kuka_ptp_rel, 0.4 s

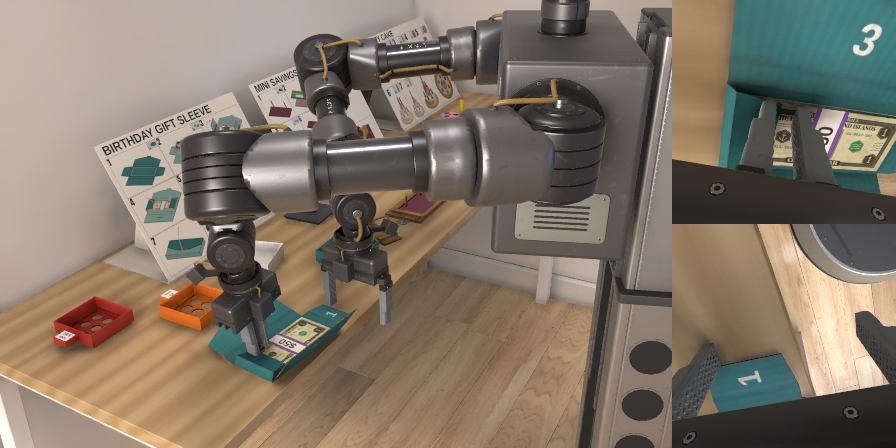R joints 88 -2 -117 111 -65 -10 138, 356 -27 13, -2 -1 -100, -90 44 2, 109. L joints 91 18 -119 95 -54 5 -40, 500 123 23, -7 -15 -99, -43 -89 16, 14. Torso joints 692. Base. Camera 147 1102 736, 19 -88 -43, -98 -19 -4

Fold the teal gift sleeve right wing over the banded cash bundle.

R: PTP_REL {A1 0.16, A2 -0.34, A3 0.26, A4 -0.43, A5 -0.15, A6 0.41, A7 -0.02}
R: GRIP(110.0)
L: PTP_REL {A1 0.02, A2 0.04, A3 0.01, A4 0.07, A5 0.00, A6 -0.03, A7 0.02}
L: GRIP(14.8)
